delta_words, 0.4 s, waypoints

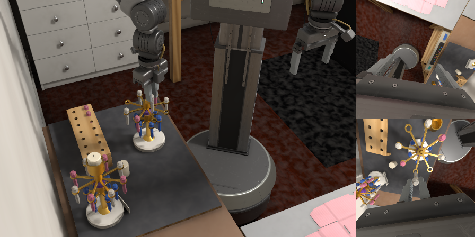R -88 826 1025, 0 100 0, 64 0 77, 17. L 382 674 981, 0 100 0, -88 0 -47, 110. Base. Camera 1116, 0 67 74, 100 0 0

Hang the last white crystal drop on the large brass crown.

R right 6 down 16 near 6 tipaway 0 close 8 L left 1 B500500500
